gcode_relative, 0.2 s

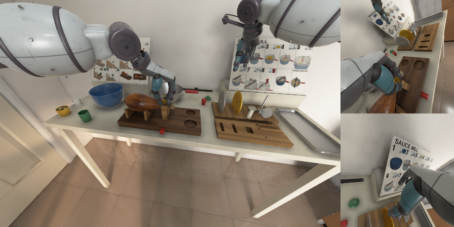R 889 -369 242, -1 -1 -100, 64 -77 0, 59, tips 21 4 153, 21 112 155, 9 54 93. L 703 28 143, 1 1 -100, -62 78 0, 15, tips 22 -40 153, 34 -73 155, 8 -78 154. Base. Head 0 36. Camera 265 0 393, 80 0 -59, 0 -100 0

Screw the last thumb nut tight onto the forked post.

T1 G91 G1 X0.0 Y0.0 Z0.0 A0.0 B0.0 C0.0 S58.6
T2 G91 G1 X0.4 Y1.3 Z0.1 A0.2 B-0.1 C-15.4 S0.5
